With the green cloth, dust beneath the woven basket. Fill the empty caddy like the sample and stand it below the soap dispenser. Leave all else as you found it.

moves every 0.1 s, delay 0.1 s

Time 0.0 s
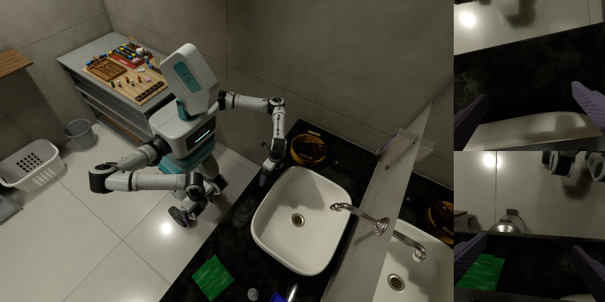C552 R471748353500600500564500577128e396674352 L556771414500600500563500577128e564715488

hold
R500500499
R499499497500502499500
R497497492500504499500
R495495487499507498500
R494494482499510497500e487502503
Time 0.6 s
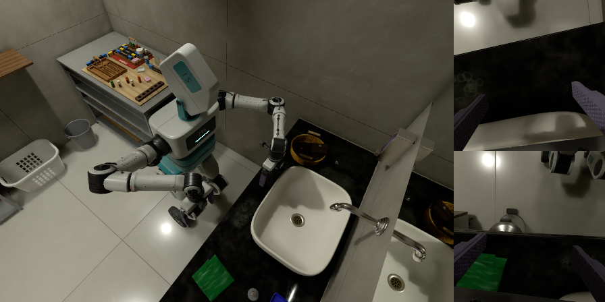C552 R470747352501600500566500575128e395674352 L556771414500600500563500577128e564715488

R491493477499512496500e483503503
R488491472500515495500e480506503
R485491469500517495500e478508503
R482492467500519494500e476511503
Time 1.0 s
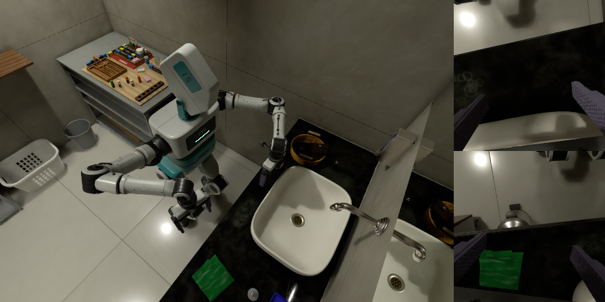C552 R466744342507600498579496562128e387676353 L556771414500600500563500577128e564715488

R479494465501521493500e474514503
R475496464503522493500e474517503
R473500464504523493500e475521502
R472504465505523493500e476524502
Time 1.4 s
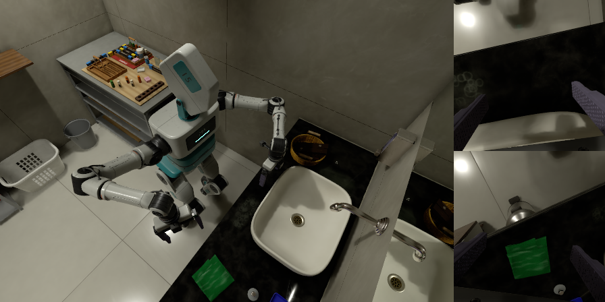C552 R457741327517599498593485534128e376683355 L556771414500600500563500577128e564715488

R472509468506524493500e478528501
R474515471508524493500e481531499
R477521474510522493500e485532498
R481527477511521494500e490535496
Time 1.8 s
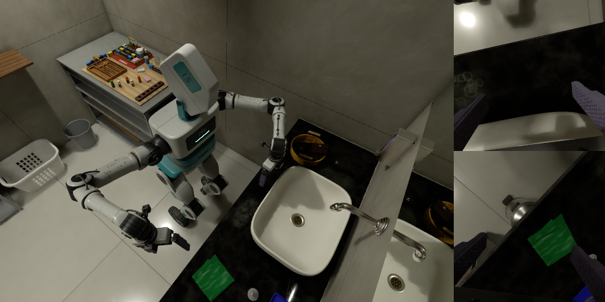C552 R445745313528596500596472497128e366696355 L556771414500600500563500577128e564715488

R488531481512520495500e495538494
R495535485513518496500e500539492
R503537490513516497500e507535489
R511537494513514499500e512535489
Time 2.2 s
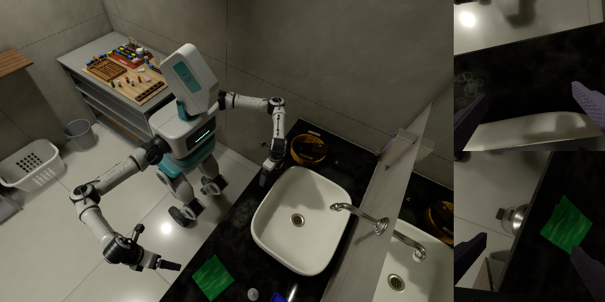C552 R439758304538592508587467463128e363712352 L556771414500600500563500577128e564715488

R518537497513511500500e518534486
R524534499512509501500e523526486
R530529501510508503500e528520485
R533525503509506505500e533517485
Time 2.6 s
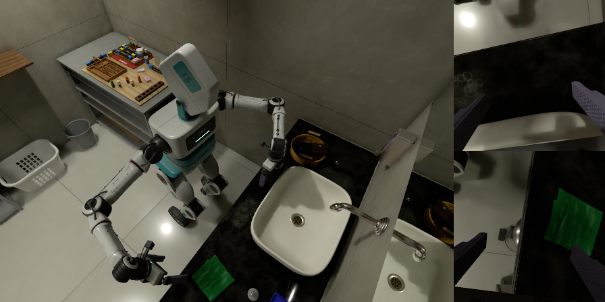C552 R447774302541589519578476442128e372726346 L556771414500600500563500577128e564715488

R534520504507504506500e535512486
R534515503505503507500e536505487
R534510502502503507500e535500488
R532504501500503508500e535497490
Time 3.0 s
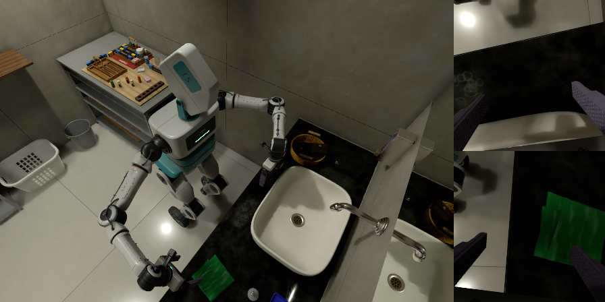C552 R462783304535590527575491435128e387732340 L556771414500600500563500577128e564715488

R528500499498502509500e534492492
R525497497497502509500e533486493
R523493495496502508500e531485495
R520490494494503507500e527486496
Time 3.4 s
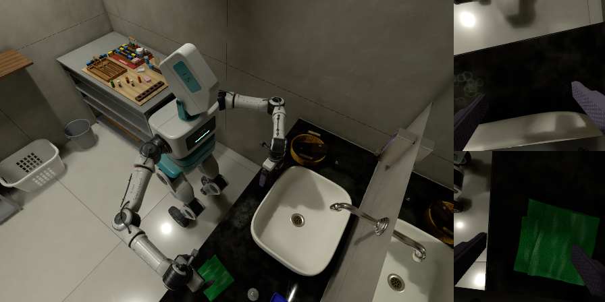C552 R475784303523594525573500432128e403728336 L556771414500600500563500577128e564715488

R516488493493503507500e523486498
R513487492494503507500e521484500
R511487492494503506500e518484500
R509487493494502505500e514486501 Le500499501
